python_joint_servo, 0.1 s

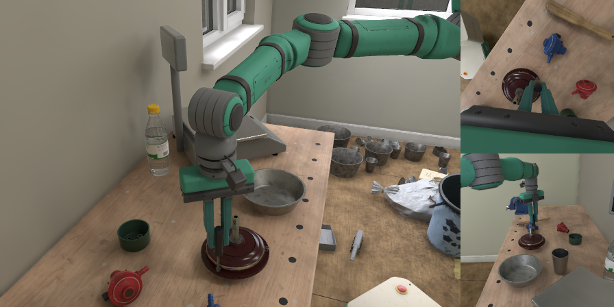R joints -67 92 -101 56 -82 82 -43, 24 761 130, 0 0 -100, 25 97 0, 17. Camera -455 1011 637, 75 -43 -50, -50 -87 1
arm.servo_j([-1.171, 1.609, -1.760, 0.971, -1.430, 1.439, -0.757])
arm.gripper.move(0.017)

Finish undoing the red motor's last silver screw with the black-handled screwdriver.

arm.servo_j([-1.170, 1.618, -1.755, 0.974, -1.426, 1.446, -0.750])
arm.gripper.move(0.008)
